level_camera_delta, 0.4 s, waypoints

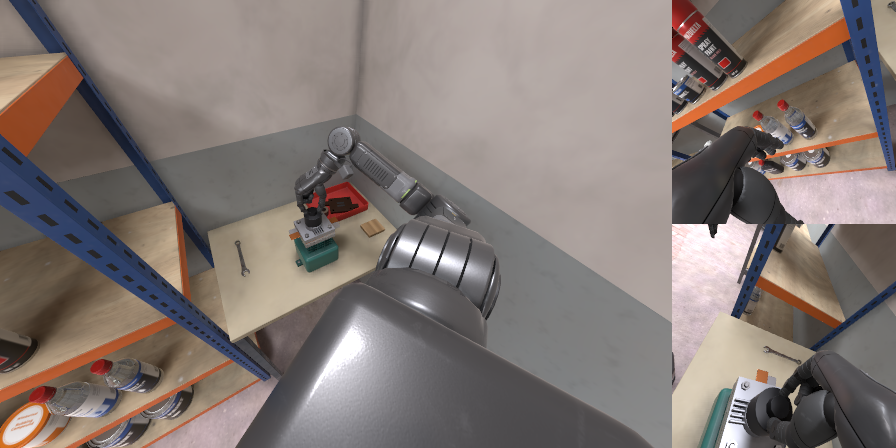R -73 471 492, 3 100 -5, -98 2 -19, 14, tips 15 26 125, 15 66 126, 7 43 75, -10 40 66, -21 39 60. L -394 574 -70, 0 100 0, 80 0 -60, 96, tips 15 12 123, 21 -106 124, 4 -106 125, -13 -107 122, -28 -104 102. Base. Head -58 47. Camera 716, 0 74 68, 100 0 0

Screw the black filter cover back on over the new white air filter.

R501502500503610495486t503528491i504477491m500500495r500500496l501501496 L501500500 B500500500 E500500
